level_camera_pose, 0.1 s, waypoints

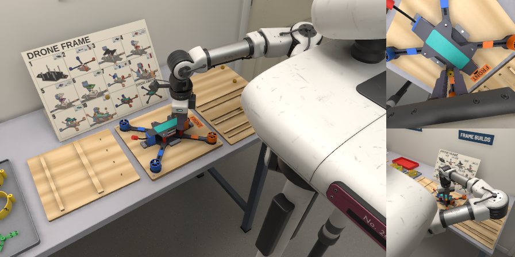R -23 727 761, 0 100 0, 5 0 100, 15. Base. Camera 800, 2 70 71, 100 -2 0
R494682440500600500505500600015 B500500500

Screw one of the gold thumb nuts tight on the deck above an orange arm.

R494682440500600500573500568009
